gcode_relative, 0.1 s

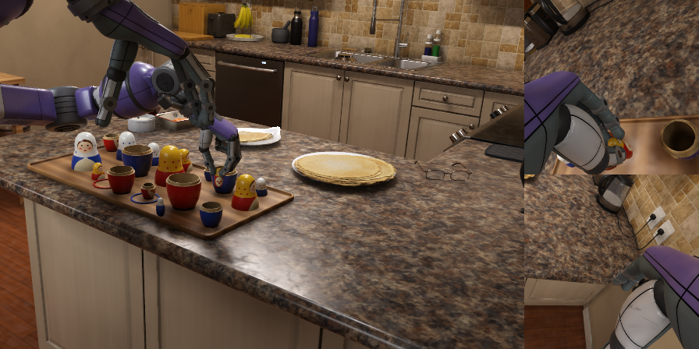R 377 -311 354, 0 0 -100, 100 0 0, 96, tips 15 -12 123, 21 106 124, 4 106 125, -13 107 122. L 605 153 110, 0 0 -100, -89 45 0, 7, tips 15 -35 124, 23 -56 125, 6 -58 125, -10 -42 58. Base. Camera 247 -991 523, 35 88 -33, 93 -36 4

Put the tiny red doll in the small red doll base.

T2 G91 G1 X-16.0 Y15.8 Z8.3 A0.1 B-0.2 C3.7 S0.0
